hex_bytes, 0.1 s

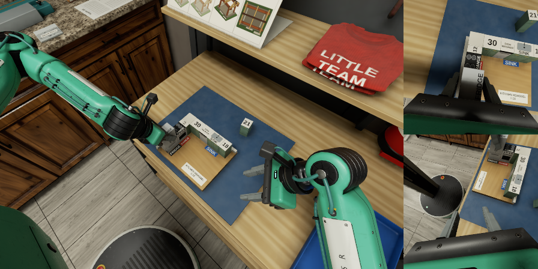R 90 491 151, -56 82 14, 23 0 97, 52. L -152 580 368, 35 86 37, 73 0 -68, 50. Base. Camera 691, -4 85 53, 100 5 0

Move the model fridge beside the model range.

80080080080080080087D8507FA76A8008008008C4800800800
